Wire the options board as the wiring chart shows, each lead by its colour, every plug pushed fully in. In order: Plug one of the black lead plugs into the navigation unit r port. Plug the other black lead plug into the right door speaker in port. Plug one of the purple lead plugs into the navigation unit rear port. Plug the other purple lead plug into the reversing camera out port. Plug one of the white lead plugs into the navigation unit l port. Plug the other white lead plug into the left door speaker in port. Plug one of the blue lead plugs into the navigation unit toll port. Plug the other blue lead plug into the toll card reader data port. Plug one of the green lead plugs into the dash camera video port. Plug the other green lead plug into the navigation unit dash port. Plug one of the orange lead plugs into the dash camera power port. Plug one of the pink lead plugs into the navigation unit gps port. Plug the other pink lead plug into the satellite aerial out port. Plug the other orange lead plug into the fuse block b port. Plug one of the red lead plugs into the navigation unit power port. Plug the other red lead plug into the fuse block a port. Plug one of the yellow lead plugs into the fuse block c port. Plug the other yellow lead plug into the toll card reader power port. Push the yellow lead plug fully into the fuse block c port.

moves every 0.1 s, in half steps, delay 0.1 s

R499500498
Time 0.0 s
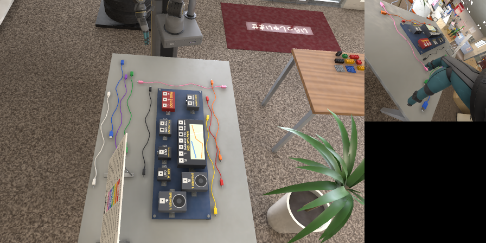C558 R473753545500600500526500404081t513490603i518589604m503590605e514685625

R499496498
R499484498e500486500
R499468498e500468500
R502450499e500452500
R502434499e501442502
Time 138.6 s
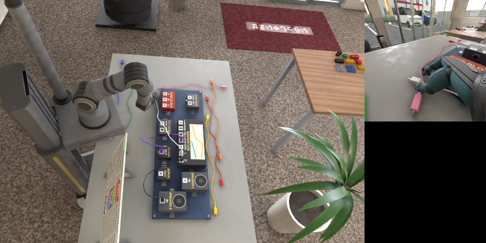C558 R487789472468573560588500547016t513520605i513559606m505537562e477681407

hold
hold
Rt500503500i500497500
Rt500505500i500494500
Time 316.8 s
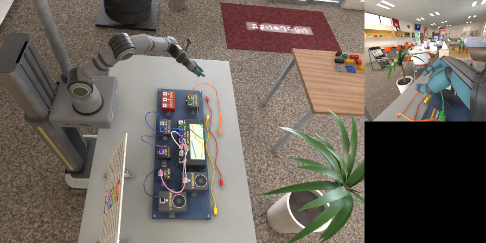C558 R553732466583556498512480403016t512519604i513559606m505536563e461679441

R510526526514508492500
hold
hold
hold
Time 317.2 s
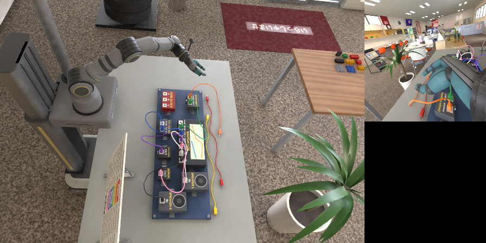C558 R556738472586551498504490401016t512519604i513559606m505536563e465687446

hold
B498502500
B493508500
B486517500
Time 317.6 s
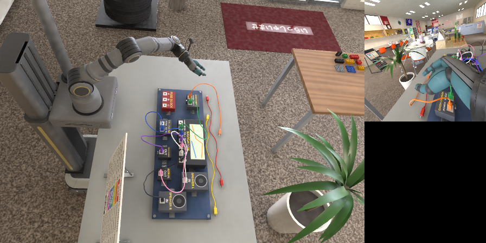C558 R556738473586551499504490401016t512519604i513559606m505536563e465687446

B478527500
B471536500
B465543499
R498498501 B460549499
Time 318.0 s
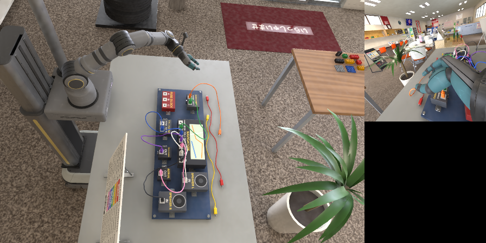C558 R548738482586551499504490401016t512519604i513559606m505536563e457687456

B456553500
B455555500
B455555500
B456553500
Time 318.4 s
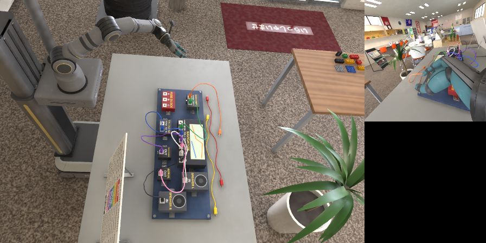C558 R528738505586551499504490401016t512519604i513559606m505536563e440687476

B459550500
B463545499
B469538499
B475530500
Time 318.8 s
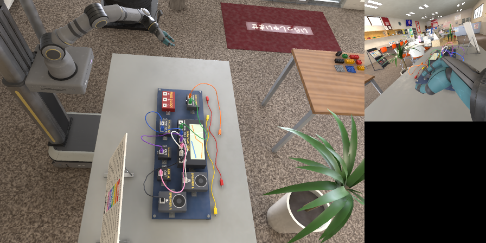C558 R514738523586551499504490401016t512519604i513559606m505536563e423687496

B483521500
B491511500
B497505498
B498507492
